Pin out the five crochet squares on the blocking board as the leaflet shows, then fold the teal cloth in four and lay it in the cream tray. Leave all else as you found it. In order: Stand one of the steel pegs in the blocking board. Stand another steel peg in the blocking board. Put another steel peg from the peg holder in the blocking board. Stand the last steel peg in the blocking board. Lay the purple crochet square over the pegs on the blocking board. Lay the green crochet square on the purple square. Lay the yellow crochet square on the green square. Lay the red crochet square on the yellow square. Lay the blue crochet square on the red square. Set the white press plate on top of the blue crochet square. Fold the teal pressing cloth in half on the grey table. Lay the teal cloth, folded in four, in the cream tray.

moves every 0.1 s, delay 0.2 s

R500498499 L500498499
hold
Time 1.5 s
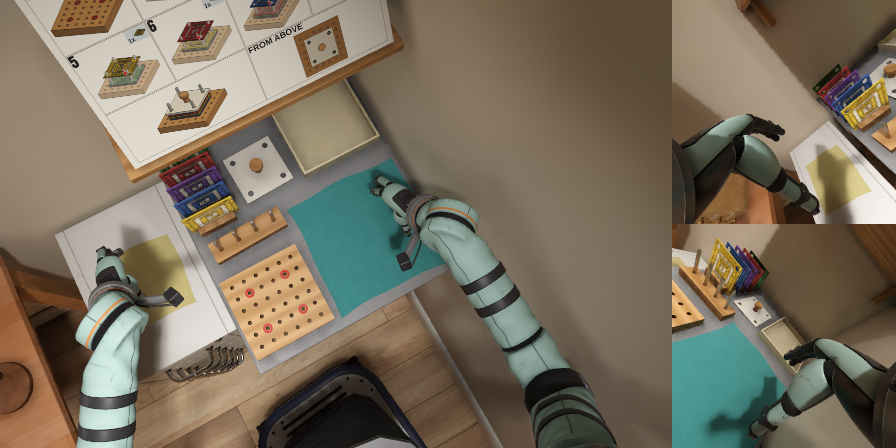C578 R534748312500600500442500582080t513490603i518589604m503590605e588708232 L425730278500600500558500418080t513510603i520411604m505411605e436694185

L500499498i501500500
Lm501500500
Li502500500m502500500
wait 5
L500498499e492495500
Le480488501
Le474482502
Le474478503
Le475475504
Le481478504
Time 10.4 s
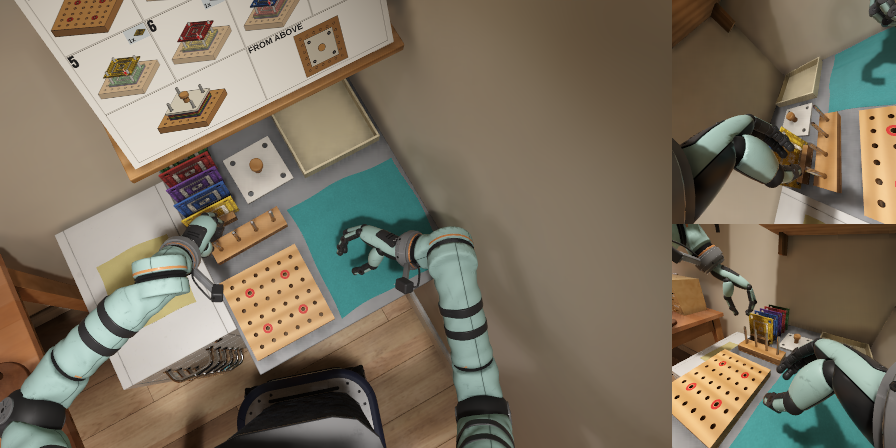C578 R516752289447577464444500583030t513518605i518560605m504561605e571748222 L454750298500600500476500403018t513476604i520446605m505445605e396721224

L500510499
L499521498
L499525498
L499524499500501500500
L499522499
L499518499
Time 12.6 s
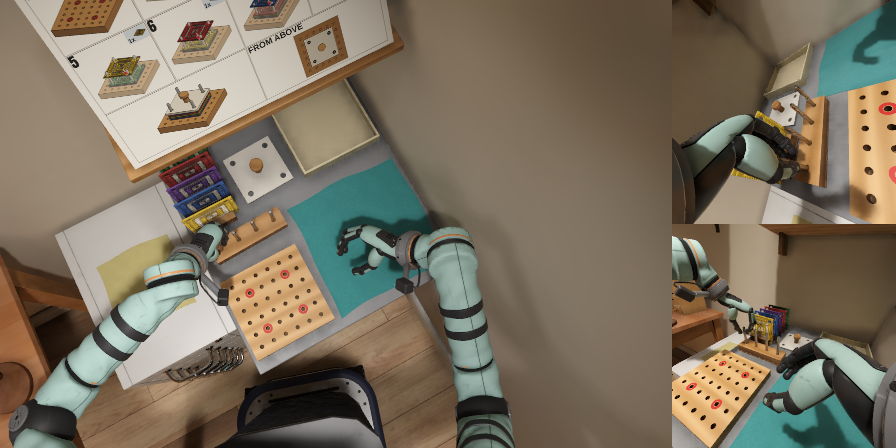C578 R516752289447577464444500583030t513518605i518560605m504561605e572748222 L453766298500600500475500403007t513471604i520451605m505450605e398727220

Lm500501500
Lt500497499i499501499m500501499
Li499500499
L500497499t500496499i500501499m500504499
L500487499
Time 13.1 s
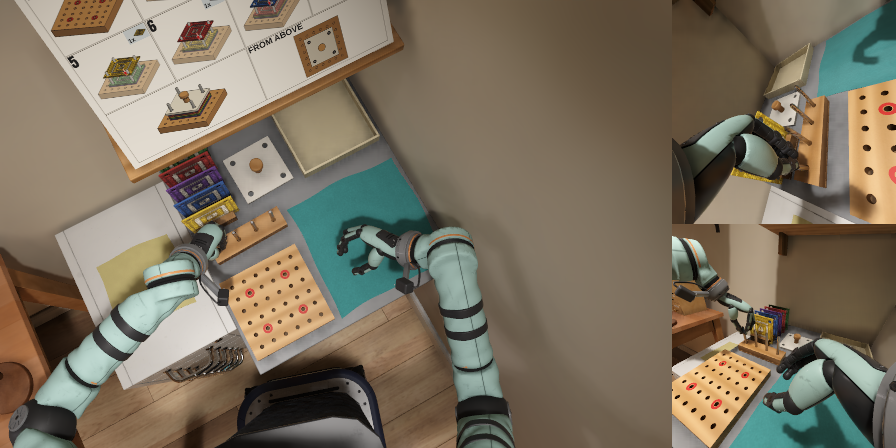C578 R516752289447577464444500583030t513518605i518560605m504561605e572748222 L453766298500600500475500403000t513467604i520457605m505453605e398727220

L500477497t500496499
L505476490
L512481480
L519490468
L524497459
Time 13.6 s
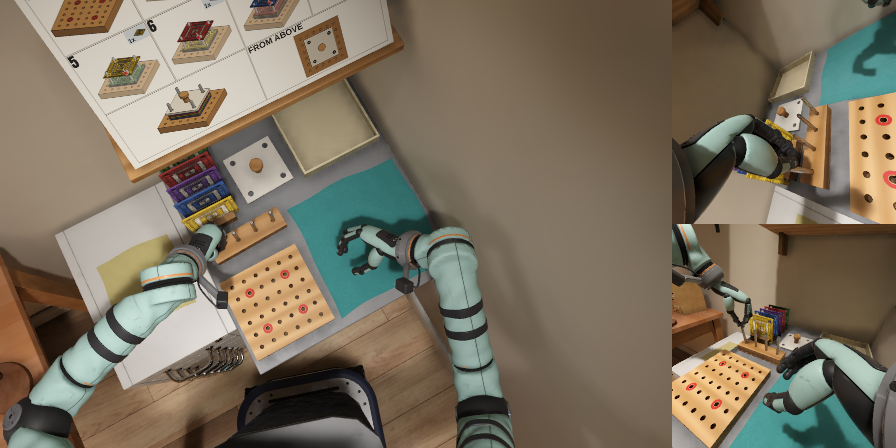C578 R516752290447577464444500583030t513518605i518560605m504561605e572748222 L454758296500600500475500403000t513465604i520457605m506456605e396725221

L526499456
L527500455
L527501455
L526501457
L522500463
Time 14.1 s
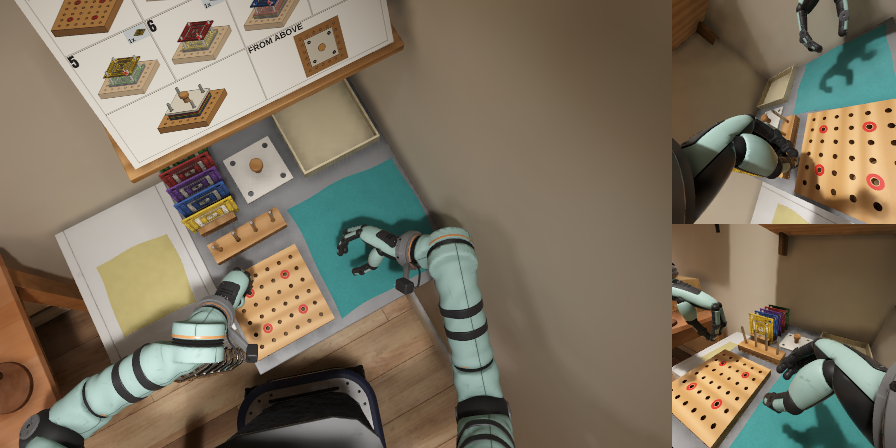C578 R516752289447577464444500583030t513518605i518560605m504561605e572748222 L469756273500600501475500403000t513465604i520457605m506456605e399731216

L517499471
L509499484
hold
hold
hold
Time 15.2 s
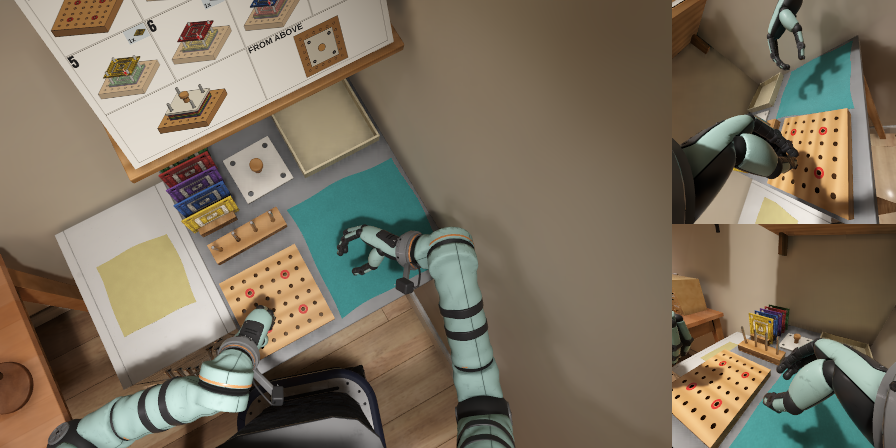C578 R516752289447577464444500583030t513518605i518560605m504561605e571748222 L476757261500600500475500403000t513465604i520457605m506456605e405738211

L473497538m500493500
L473497538m500497500
L474497538
L475497537
L478497531
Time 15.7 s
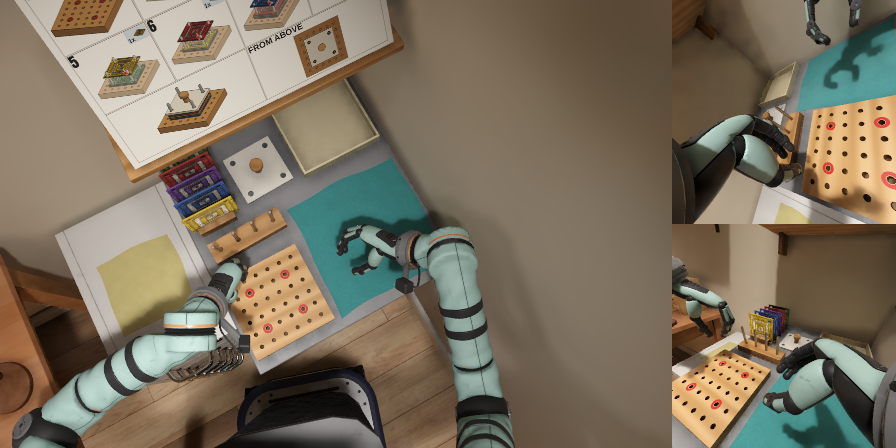C578 R516752290447577464444500583030t513518605i518560605m504561605e571748222 L462757281500600499475499403017t513475604i520446605m506446605e397729217

L484498523
L492498512
hold
hold
hold
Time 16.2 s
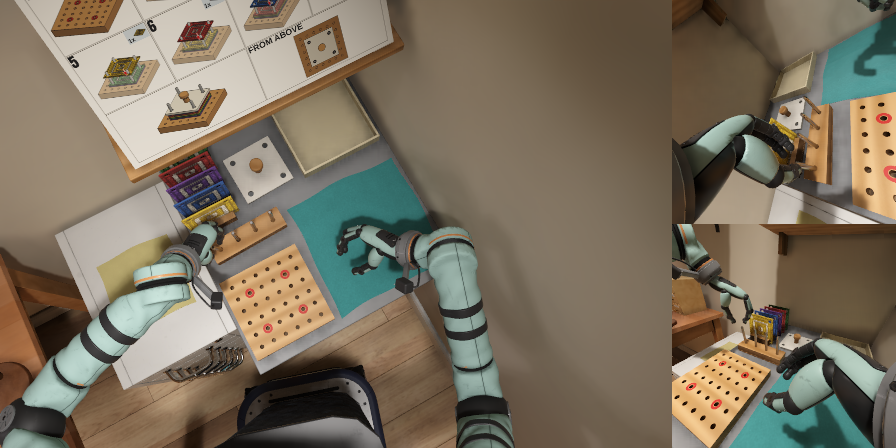C578 R516752290447577464444500583030t513518605i518560605m504561605e571748222 L452756296500600499475499403017t513476604i520445605m506445605e395723221

hold
hold
L500509499
L500519499
L500520499
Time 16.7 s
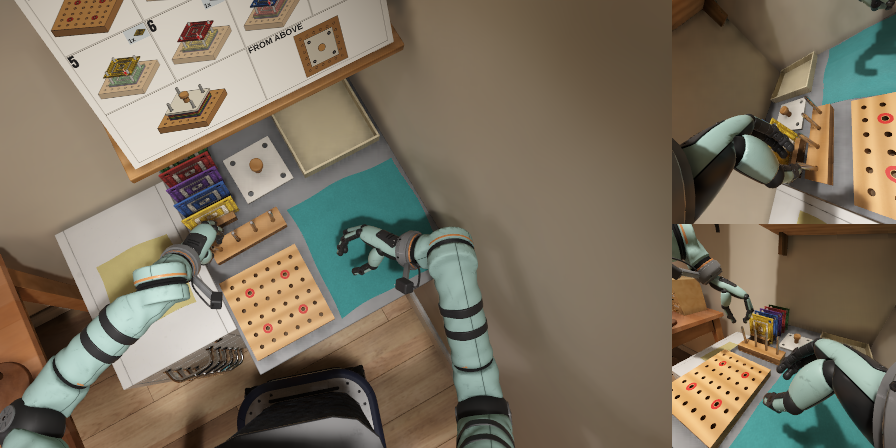C578 R516752289447577464444500583030t513518605i518560605m504561605e572748222 L452756296500600500475500403017t513476604i520445605m506445605e395723221

L500517500
L500510499
hold
hold
hold
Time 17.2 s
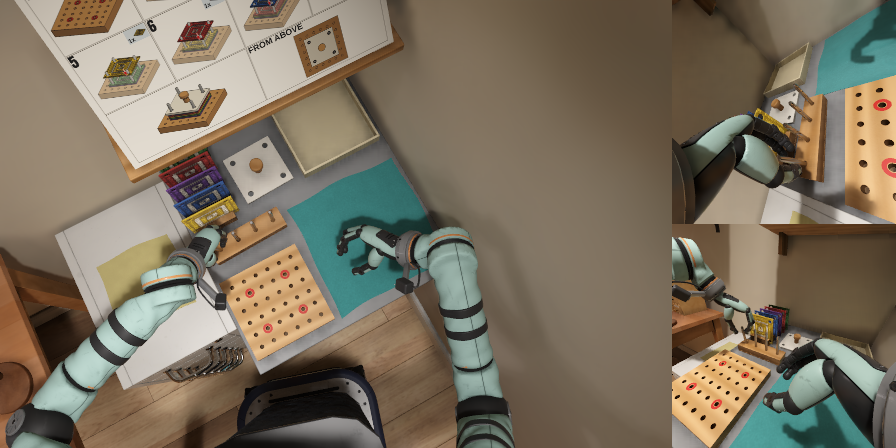C578 R516752289447577464444500583030t513518605i518560605m504561605e572748222 L452766296500600500475500403017t513476604i520445605m506445605e396727219

Lt500496500i500504500m500505500
hold
Li500505500m500503500
Lt499497500i500505500m500499499
Lt499497500i500505500
Li500505500m500499500
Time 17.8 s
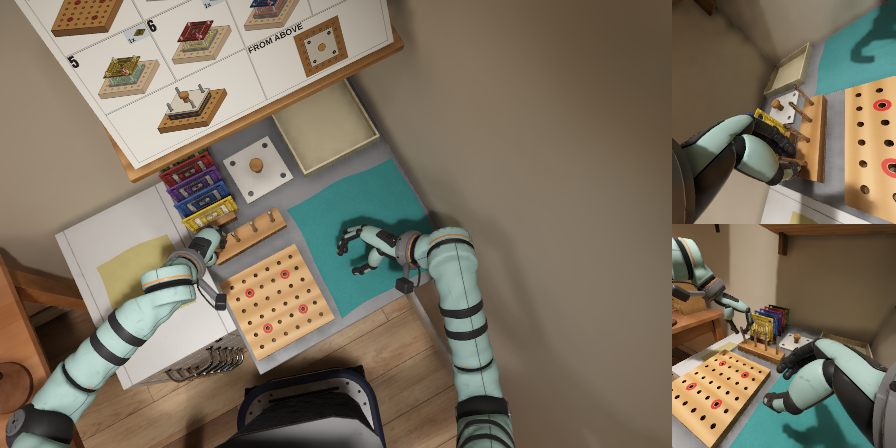C578 R516752290447577464444500583030t513518605i518560605m504561605e572748222 L452766296500600500475500403011t513472604i520449605m506448606e396727218

Lt500497500i500505500
Lt500497501i500505500
Lt500497501
Lt500496500
Lt500497499i499502499m500502499
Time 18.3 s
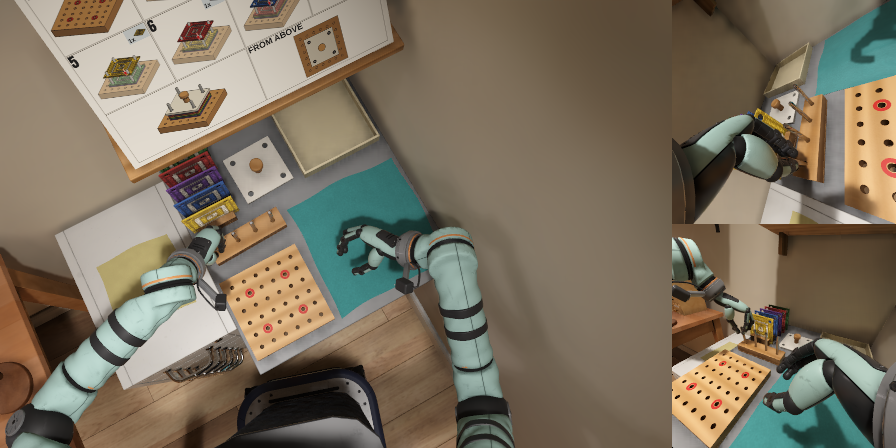C578 R516752289447577464444500583030t513518605i518560605m504561605e571748222 L452766296500600500475500403005t513469604i520456606m506447605e396727218

Lt501495498i499503499m500504499
Lt501495498
Li499504499
hold
Lt500498499i500502499m500501499
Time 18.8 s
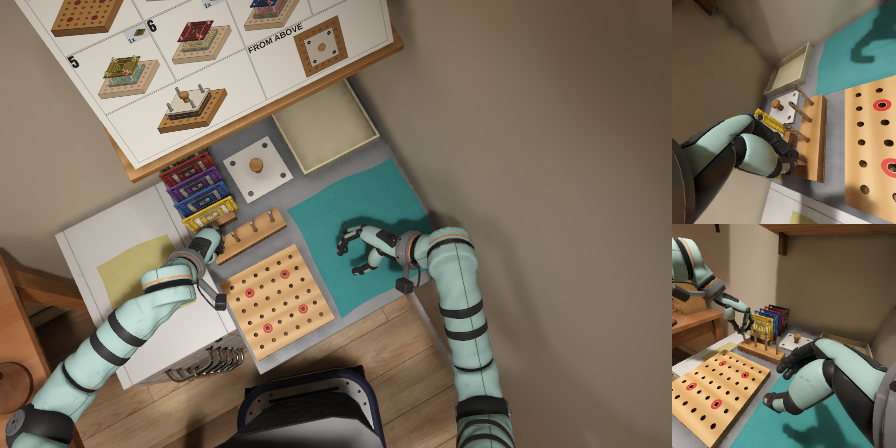C578 R516752289447577464444500583030t513518605i518560605m504561605e571748222 L452766296500600500475500403000t513465604i520458605m506448605e396727218

Lt501500500i500499500m500499500
Lt500501500i500498501
Lt500502500i500498501m500498500
Lt500503500i500498500m500498500
Lt500503500i499497500m500497500
Lt500506500i499494499m500495500
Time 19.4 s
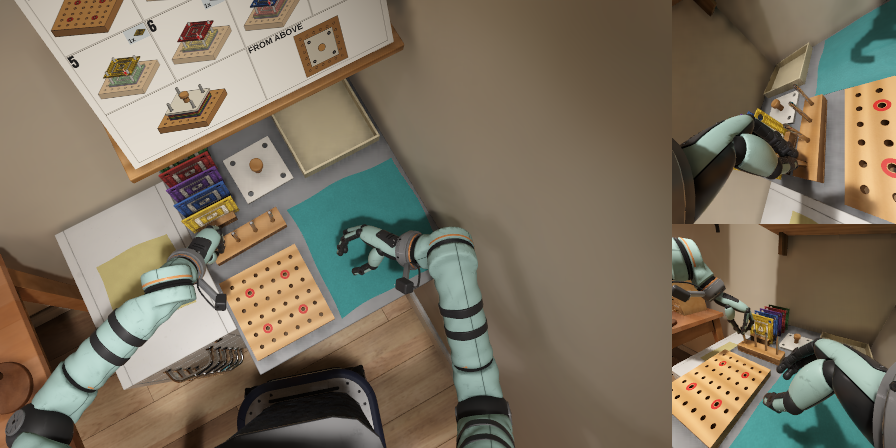C578 R516752289447577464444500583030t513518605i518560605m504561605e572748222 L452766296500600500475500403002t513466604i520457606m506447605e396727218

Lt500506500i500489501m500497500
Li501490500m499500500
Li501494499m499503500
L499498500m500504500
L497498502
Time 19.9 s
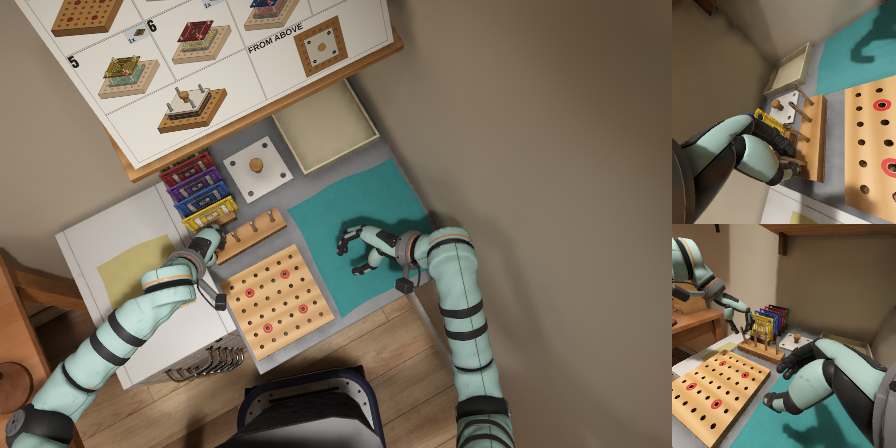C578 R516752289447577464444500583030t513518605i518560605m504561605e571748222 L452766296500600500475500403015t512473604i520449606m506443605e396727218

L496499502
hold
hold
hold
Lt500496500i500503500m500505500
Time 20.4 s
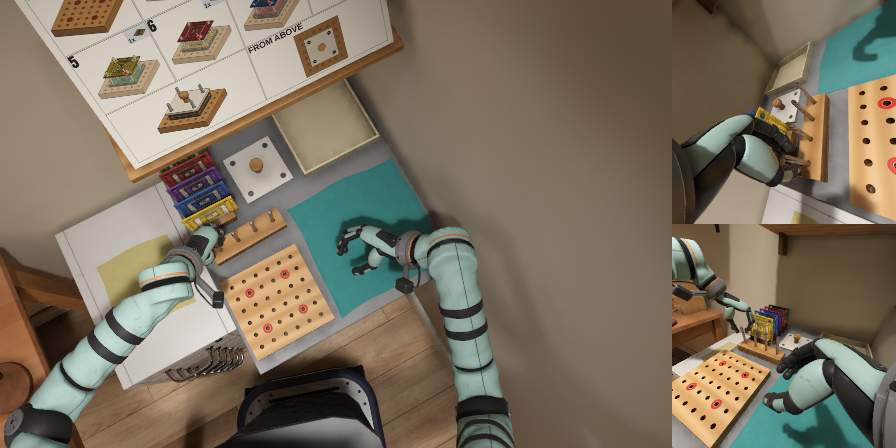C578 R516752289447577464444500583030t513518605i518560605m504561605e571748222 L451766297500600500475500403015t512474604i520447605m506447605e396727219

hold
Li500503500m500505500
Lt500496500i500503500m500505500
Li500503500m500505500
Lt500497501i500504501m500505500
L500498499t500499500i500504500m500500499
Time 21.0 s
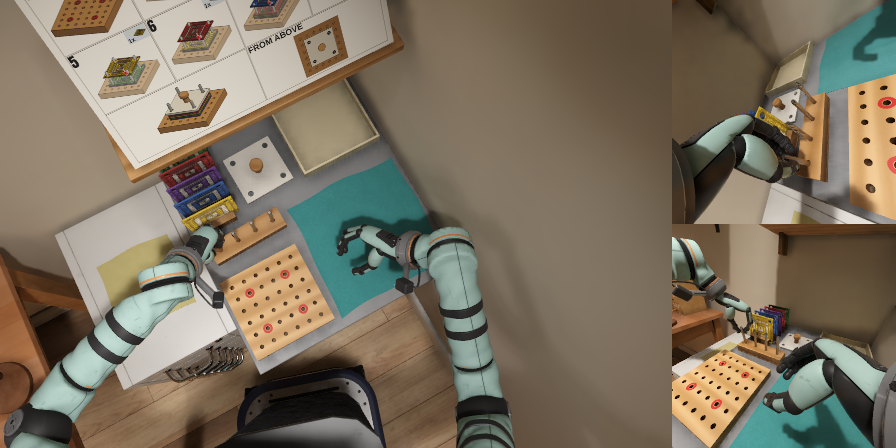C578 R516752289447577464444500583030t513518605i518560605m504561605e572748222 L451766297500600500475500403005t513469604i520451605m506453606e396727219

Lt500501500i500505500
Lt500496499i499502499m499503499
Lt501493498m499505499
hold
Li500502499m500502499
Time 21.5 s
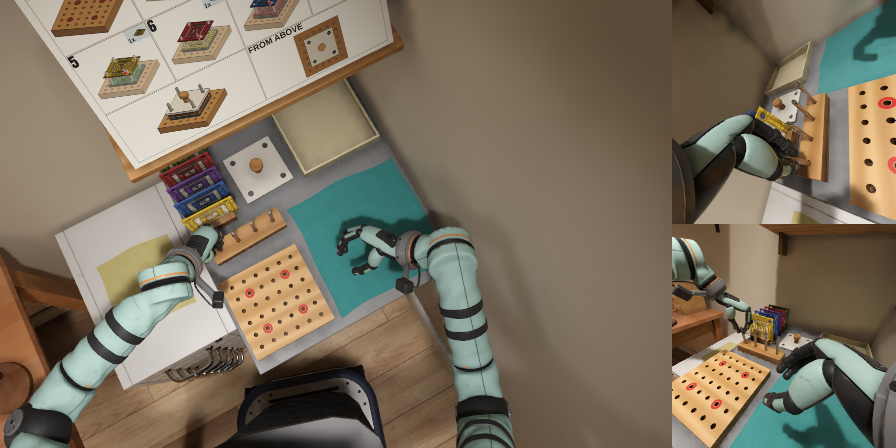C578 R516752289447577464444500583030t513518605i518560605m504561605e571748222 L451766297500600500475500403001t512469605i520454606m505455605e396727219

Lt500496499i499504499
Lm500500501
hold
L500493499
L500482499
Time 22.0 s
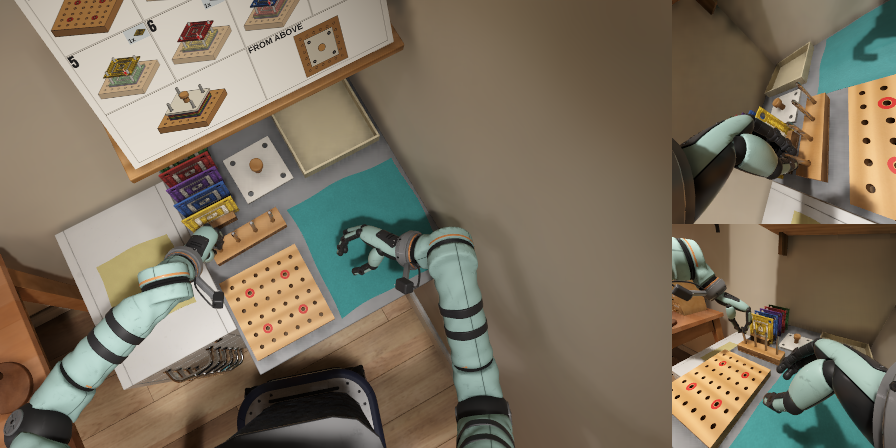C578 R516752289447577464444500583030t513518605i518560605m504561605e572748222 L451766297500600500475500403000t512467604i520453606m505458605e396727219

L503476495
L508478486
L516484475
L523493465
L527499459
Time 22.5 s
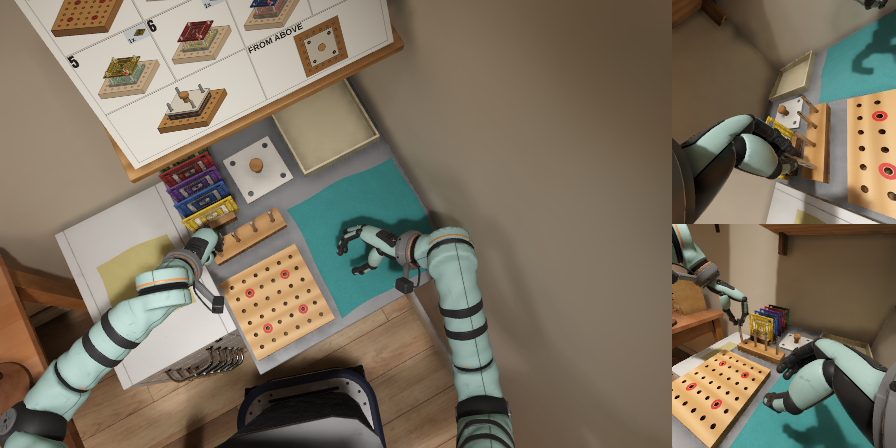C578 R516752290447577464444500583030t513518605i518560605m504561605e571748222 L453758294500600500475500403000t512467604i520453606m505458605e395725220

L528500457i499504498m500500499
L528500457
L528500457
L525500461t500496499e515514492
L520500468e514512494
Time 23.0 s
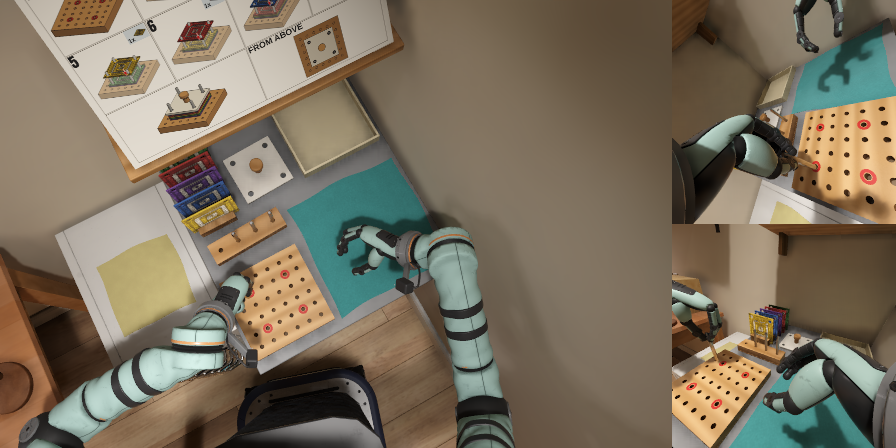C578 R516752289447577464444500583030t513518605i518560605m504561605e571748222 L469756271500600501475500403000t512467604i520453605m505458605e399732214

L514500479e511509496
L506499491e506504498
Le501500500
hold
hold
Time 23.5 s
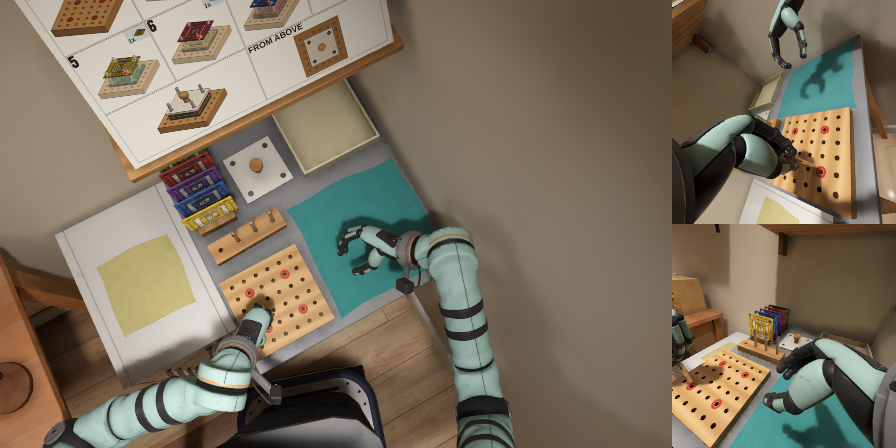C578 R516752289447577464444500583030t513518605i518560605m504561605e571748222 L477757260500600500475500403000t512466604i520453605m505458605e405738211

hold
L499502498497500500500
L499505498495500501500
hold
hold
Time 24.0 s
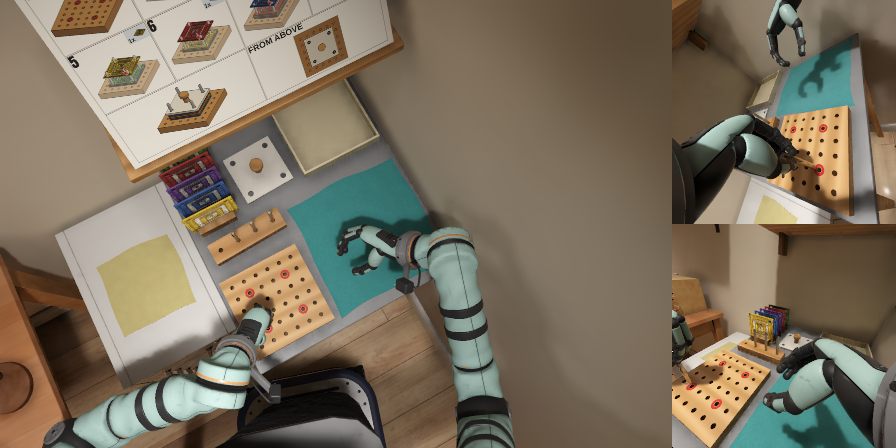C578 R516752289447577464444500583030t513518605i518560605m504561605e571748222 L476758259500600497475497403000t512466604i520453605m505458605e405738211

hold
L499501500499500500500
L499503500
L499504500
L500505499
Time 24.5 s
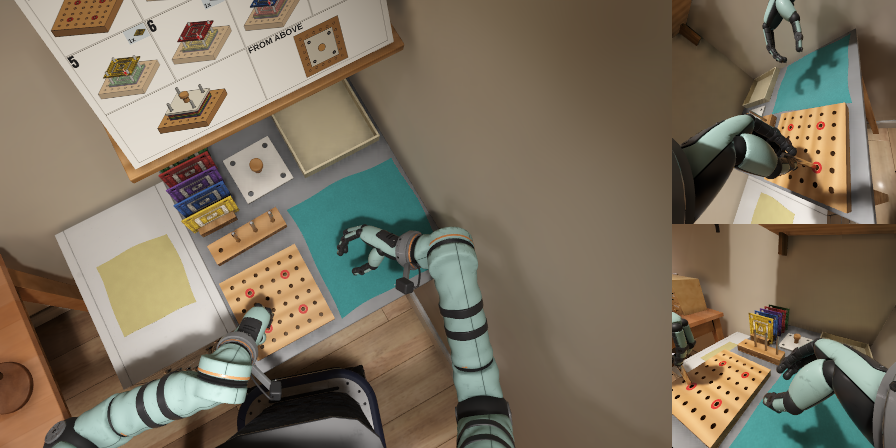C578 R516752289447577464444500583030t513518605i518560605m504561605e571748222 L476759260499600494475494403000t512466604i520453605m505458605e406738211

L500507499
L500509499
L499510499
L499509499
L500505499
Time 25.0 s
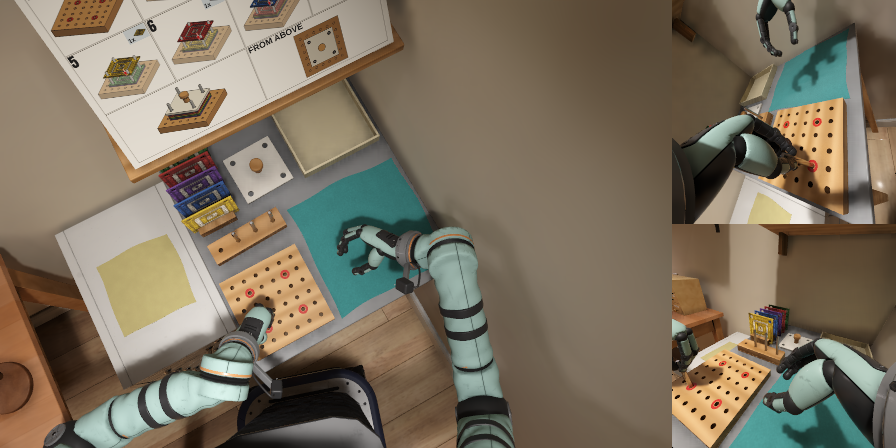C578 R516752289447577464444500583030t513518605i518560605m504561605e571748222 L476764260499600494475494403000t512466604i520453605m505458605e405738210

L500501499
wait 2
Lt500498499i500502499
Lt500499500i500500501
Lt500501500i500499500m500499500
Lt500502500i500498500m500498500
Lt500503500i500498499m500497500
Lt500503500i500497500m500496501
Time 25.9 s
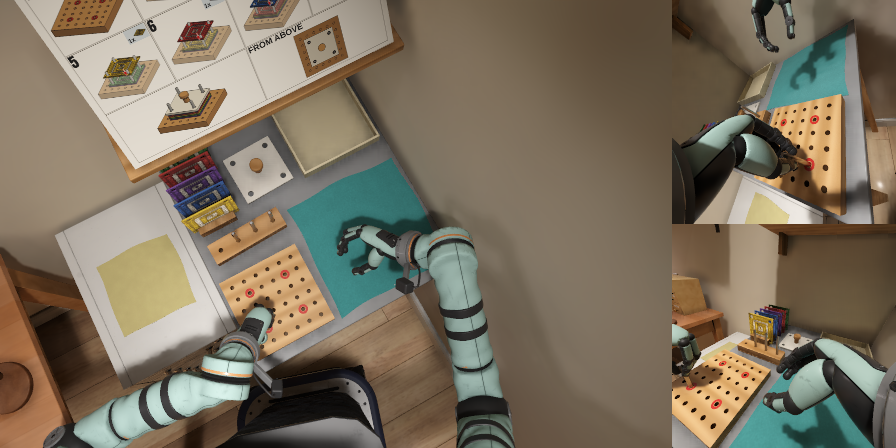C578 R516752289447577464444500583030t513518605i518560605m504561605e571748222 L476766260499600494475494403000t512467605i520452606m505458604e405739209

Lt501507500i500492500m500489501
Li500494500
Lt501505500i500497500
hold
hold
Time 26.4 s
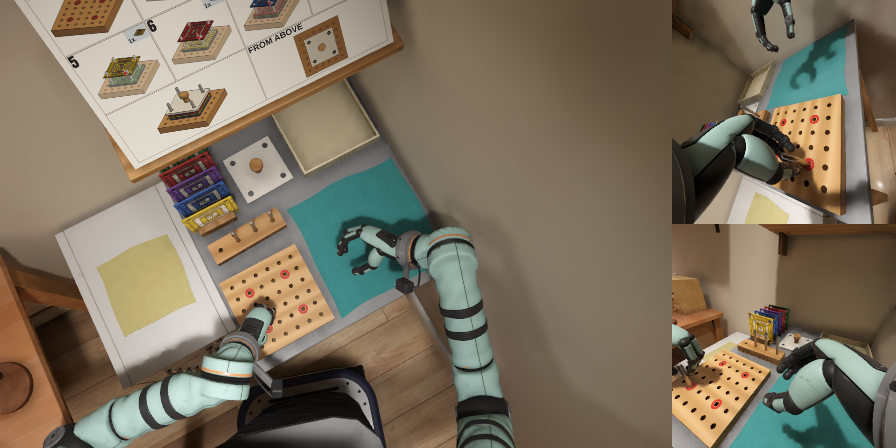C578 R516752289447577464444500583030t513518605i518560605m504561605e571748222 L476766260499600494475494403014t512474605i520445605m505448605e405739209

hold
L500492499
L500480499
L497476507
L493480520m501500500
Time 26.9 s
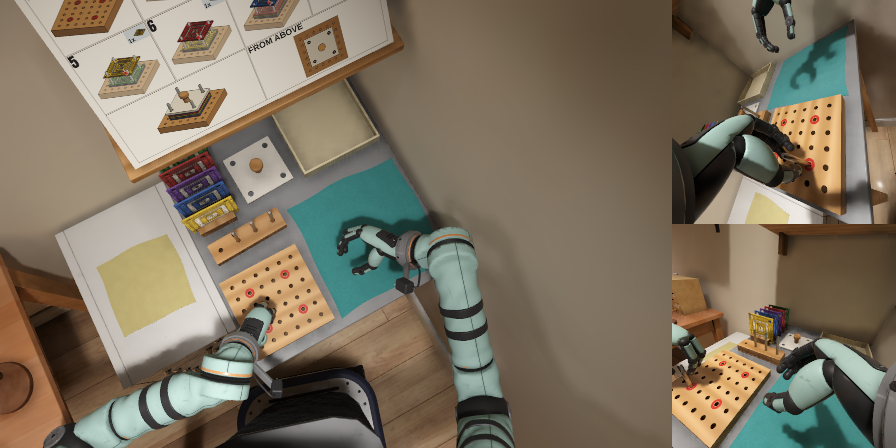C578 R516752289447577464444500583030t513518605i518560605m504561605e571748222 L476766260499600494475494403018t513476605i520445605m505446605e405739209

L488487533501500500500
L485493541502499499500e492483518
L484496544
L484498545502500500500
L484498545503500500500
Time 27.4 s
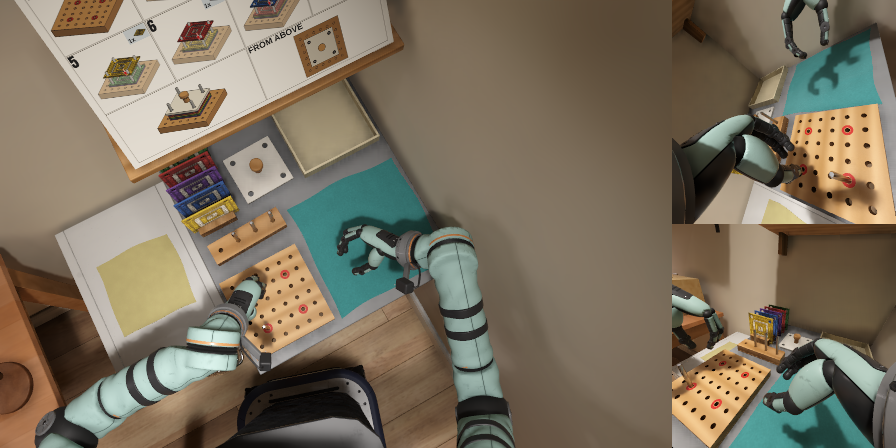C578 R516752290447577464444500583030t513518605i518560605m504561605e571748222 L471757273500600495476495403018t513476605i520445605m506446605e403733217

L484498546503500500500
L485498541503500500500
L488498533
L492498522502500499500
L496498508
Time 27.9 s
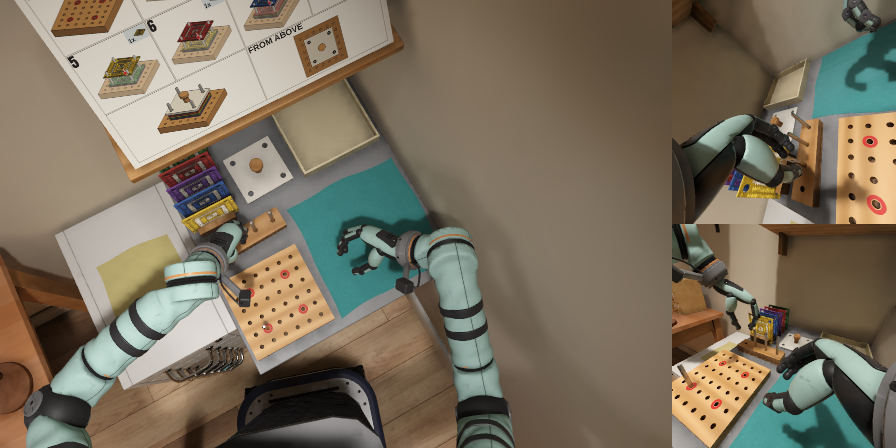C578 R516752290447577464444500583030t513518605i518560605m504561605e572748222 L463756298499600498475498403018t513476605i520445605m506446605e403725226

hold
hold
L500499499
L500505499
L500514499500499500500
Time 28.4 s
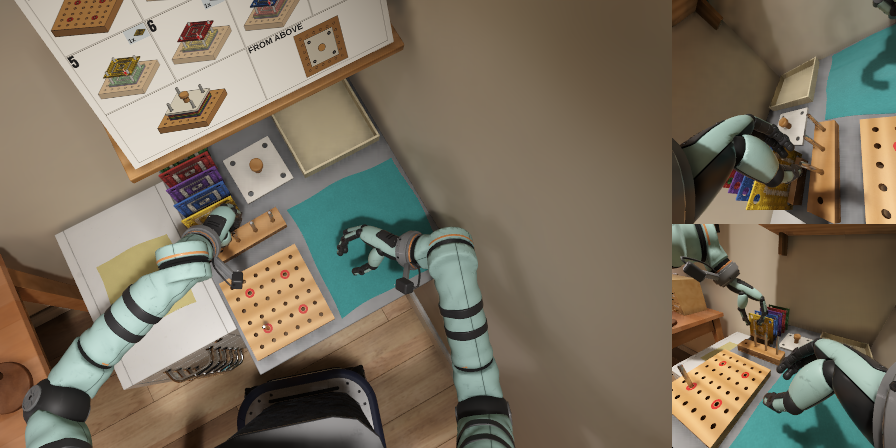C578 R516752289447577464444500583030t513518605i518560605m504561605e572748222 L460756304500600500475500403018t513476605i520445605m506446605e404723228

L500519498
L500519498
L499514498
hold
L500500499
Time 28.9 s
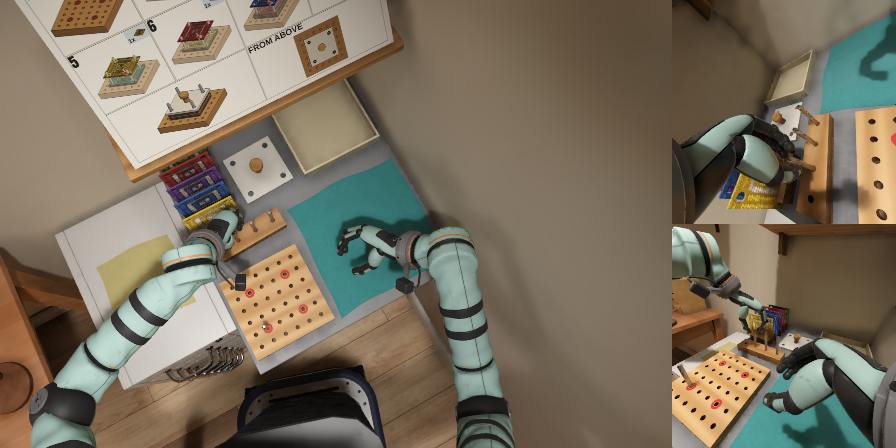C578 R516752290447577464444500583030t513518605i518560605m504561605e572748222 L460764303500600499476499403018t513476605i520445605m506446605e405726226

hold
hold
Lt500495500i500505500m500505500
hold
Lt500495500i500505500m500505500
Lt500495500i500505500m500505500
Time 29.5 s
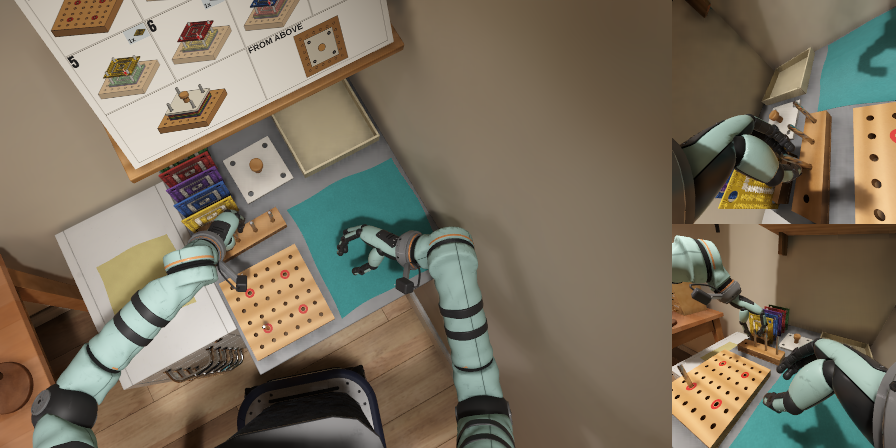C578 R516752289447577464444500583030t513518605i518560605m504561605e572748222 L460766303500600500476500403016t513475605i520446605m506447605e405727225

Lt500495500i500505500m500505500
Lt500495500i500506500m500505500
Li500506500m500505500
Lt500496498i499502499m499502499
Lt500494497
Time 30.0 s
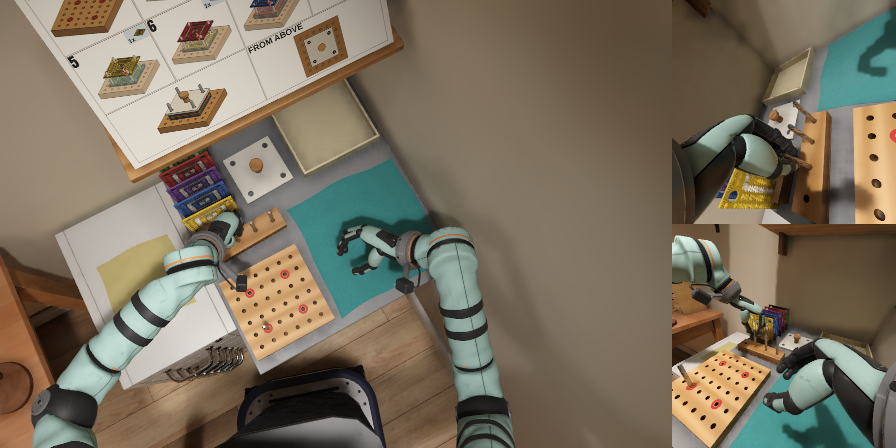C578 R516752289447577464444500583030t513518605i518560605m504561605e572748222 L460766303500600500476500403001t513468605i521454606m506455606e405727225

hold
L500492499t501493499i499504499m500503499
L500481499m500504499
L504476494
L512478486
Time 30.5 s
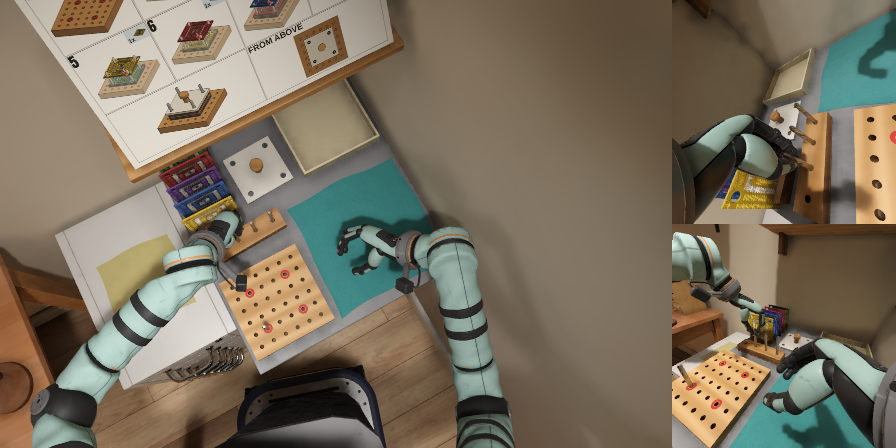C578 R516752290447577464444500583030t513518605i518560605m504561605e572748222 L460764303500600499476500403000t512467604i520454606m505455605e405727226

L521485476
L530493467
L535498462
L536500461
L536500461
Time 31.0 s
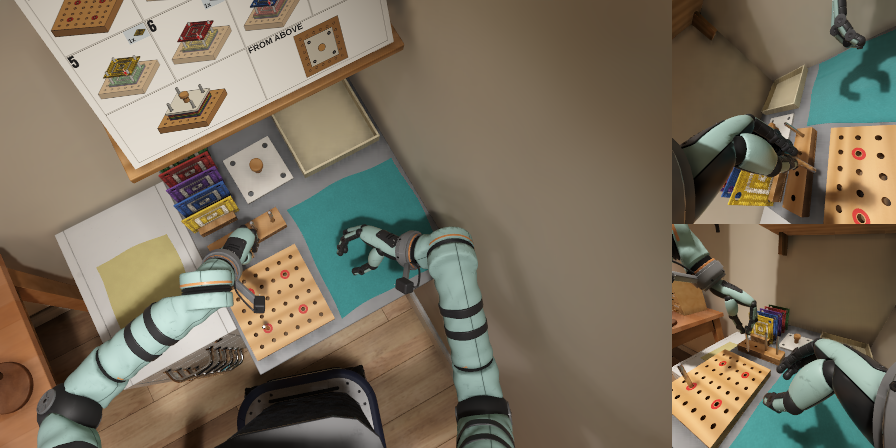C578 R516752289447577464444500583030t513518605i518560605m504561605e572748222 L469756294500600500476500403000t513466605i521454606m505458605e407728225

L536500461e523513494
L532500465
L526500471
L517499480
L507499490
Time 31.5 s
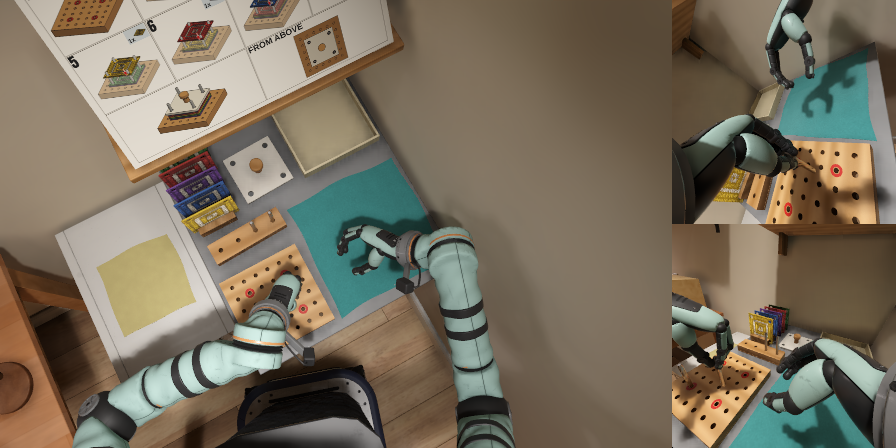C578 R516752289447577464444500583030t513518605i518560605m504561605e571748222 L489757274500600500476500403000t513466605i521454606m505458605e418736222

hold
hold
hold
L500498499
L500499499
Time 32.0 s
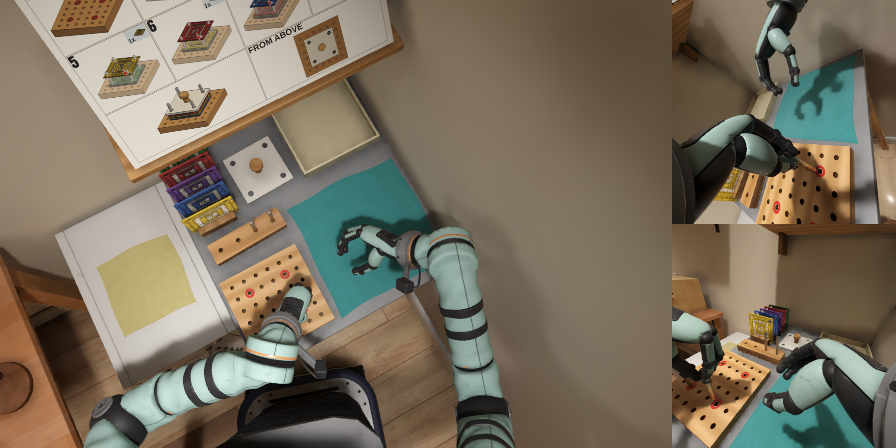C578 R516752290447577464444500583030t513518605i518560605m504561605e571748222 L494757269500600500476500403000t513466605i521454606m505458605e422738220

L499500499501500498500
L498501498501500496500
L497501498501500496500
L497501498501500497500
hold
hold
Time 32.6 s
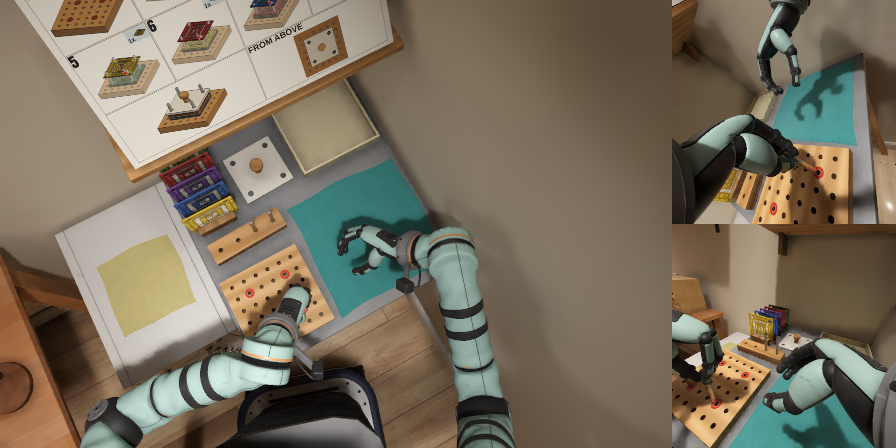C578 R516752289447577464444500583030t513518605i518560605m504561605e571748222 L493758269505600501476502403000t513466605i521454606m505458605e420738219

hold
L500501499500500499500
L500503499500500498500
L499504499
L499505499
